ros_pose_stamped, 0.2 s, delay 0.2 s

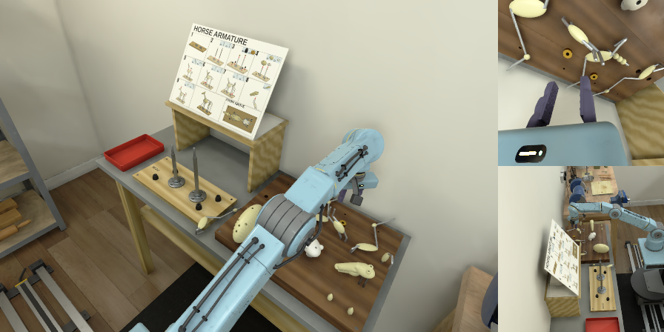R 743 -54 129, 2 1 -100, -70 71 0, 36. Base. Camera 65 -192 714, 64 46 -61, 62 -78 6
pose: {position: {x: 0.7425, y: -0.0540, z: 0.1288}, orientation: {x: -0.380, y: 0.925, z: 0.003, w: 0.011}}
gripper: {position: 0.0364}
base: {forward: 0.0000, left: 0.0000, turn_left: 0.000}

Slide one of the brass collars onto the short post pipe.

pose: {position: {x: 0.7591, y: -0.0631, z: 0.0637}, orientation: {x: -0.381, y: 0.925, z: 0.002, w: 0.005}}
base: {forward: 0.0001, left: 0.0001, turn_left: 0.000}
